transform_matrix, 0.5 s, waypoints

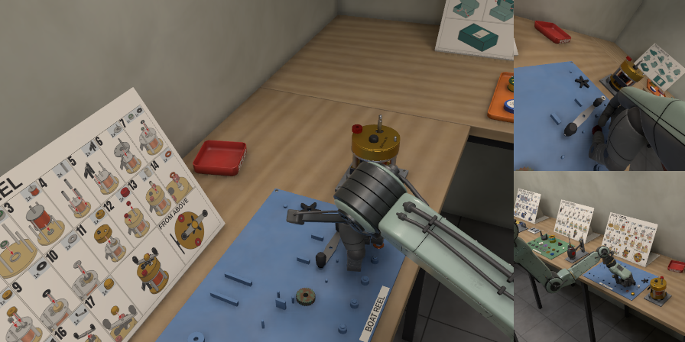R 654 91 6, 0 0 -100, 74 -67 0, 4, tips 22 38 129, 24 70 131, 8 53 83, -13 48 74. Base. Camera 185 474 635, 73 -33 -60, -47 -88 -8
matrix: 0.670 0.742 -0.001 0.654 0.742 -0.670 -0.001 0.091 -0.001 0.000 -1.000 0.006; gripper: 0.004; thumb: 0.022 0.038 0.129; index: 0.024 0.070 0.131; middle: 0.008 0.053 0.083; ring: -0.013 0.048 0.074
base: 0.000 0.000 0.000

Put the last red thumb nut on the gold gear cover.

matrix: 0.664 0.748 -0.001 0.659 0.748 -0.664 -0.001 0.083 -0.001 -0.001 -1.000 0.042; gripper: 0.000; thumb: 0.023 0.042 0.128; index: 0.025 0.067 0.129; middle: 0.008 0.053 0.079; ring: -0.013 0.049 0.071
base: 0.000 0.000 -0.001
